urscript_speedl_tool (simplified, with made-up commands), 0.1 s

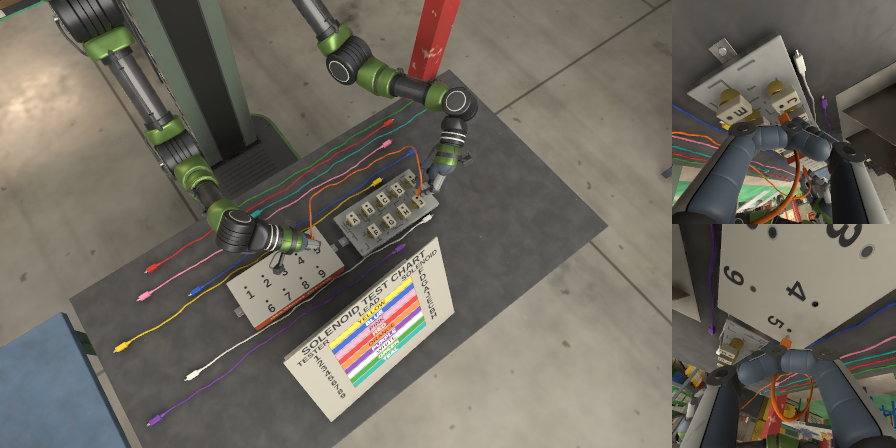R -59 1061 381, 38 88 28, -90 29 33, 0, tips 0 -12 146, 12 -21 98, -12 8 143. L 249 1055 535, -34 88 -34, 11 -32 -94, 0, tips 0 15 146, 12 22 98, -12 -5 142. Base. Camera 1979, 1 93 38, 100 -1 0

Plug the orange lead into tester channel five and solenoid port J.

right: speedl(in_tool([0.007, 0.005, 0.018, 0.09, 0.01, -0.04]), a=5)
right: rq_move(254)
right: set_thumb([0.000, 0.000, 0.000])
right: set_index([0.000, 0.000, 0.000])
right: set_middle([0.000, 0.000, 0.000])
left: speedl(in_tool([0.006, 0.004, 0.019, 0.14, -0.08, -0.09]), a=5)
left: rq_move(255)
left: set_thumb([0.000, 0.000, 0.000])
left: set_index([0.000, 0.000, 0.000])
left: set_middle([0.000, 0.000, 0.000])
set_base([0.000, 0.000, 0.00])
